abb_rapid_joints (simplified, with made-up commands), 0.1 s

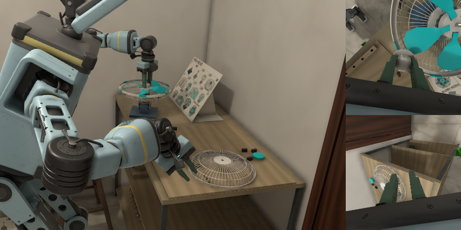R joints 83 75 -72 130 55 -56 127, 476 -291 173, 56 22 -80, -72 -33 -60, 23. L joints 74 88 -48 109 90 -93 157, 389 504 212, 0 0 -100, 69 73 0, 29. Torso joints 438. Base. Camera 262 -1235 754, 14 92 -37, 99 -13 7
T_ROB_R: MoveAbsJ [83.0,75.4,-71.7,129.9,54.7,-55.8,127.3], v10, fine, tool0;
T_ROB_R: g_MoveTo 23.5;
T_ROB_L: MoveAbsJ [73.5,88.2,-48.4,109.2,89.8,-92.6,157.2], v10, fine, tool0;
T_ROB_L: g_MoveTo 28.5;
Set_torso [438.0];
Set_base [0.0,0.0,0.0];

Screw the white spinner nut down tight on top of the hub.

T_ROB_R: MoveAbsJ [83.0,75.4,-71.7,129.9,54.7,-55.9,127.3], v10, fine, tool0;
T_ROB_L: MoveAbsJ [71.5,92.7,-48.8,101.7,91.6,-89.5,154.0], v400, fine, tool0;
T_ROB_L: g_MoveTo 0.0;
Set_base [0.0,-0.2,0.0];
